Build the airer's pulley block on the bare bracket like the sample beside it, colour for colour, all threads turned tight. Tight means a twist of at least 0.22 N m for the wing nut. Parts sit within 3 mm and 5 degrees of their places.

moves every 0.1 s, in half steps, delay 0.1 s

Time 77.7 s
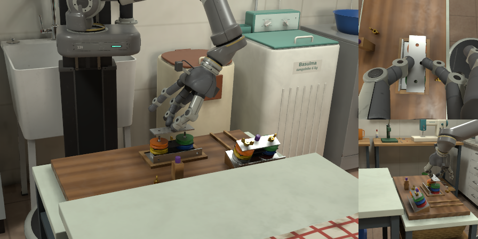C522 R498628570446581475459500591014t500480676i530595676m500517678r470594676e512539676

Rt500506498m500490497
R500500500501500499500
R500502500502500496500m500490496r500501500e500502500
R499506499502500496500e503510503
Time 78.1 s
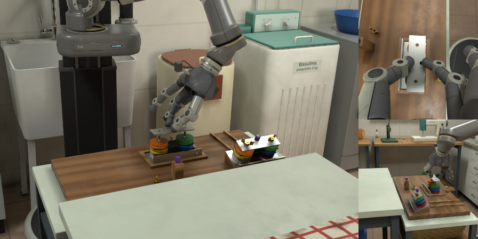C522 R498629570447581476458500591014t500480676i530595676m500517679r470594676e511538676

R499512499e504518502
R500514500e504518502
R500516500e503514500
R500512500e501508499
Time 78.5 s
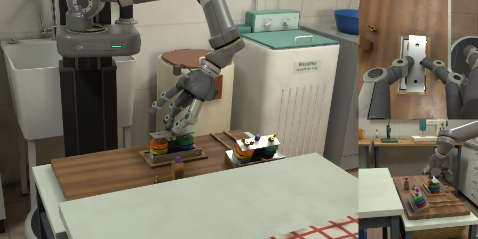C522 R498631569448582476458500591014t500480676i530595676m500517678r470595676e512542677

Re501506499
hold
hold
R499500501
R499502501
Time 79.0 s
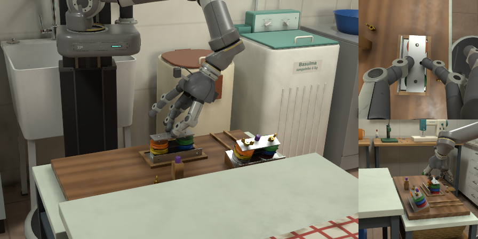C522 R498633569448582476459500591014t500480676i530595676m500517678r470595676e512543676

R500506500
R500510500t500505498i500504499m500492497r500503498
R500510500t500501499i500514493m500497498r500514492
Rt500497499i500521488m500504499r500524485
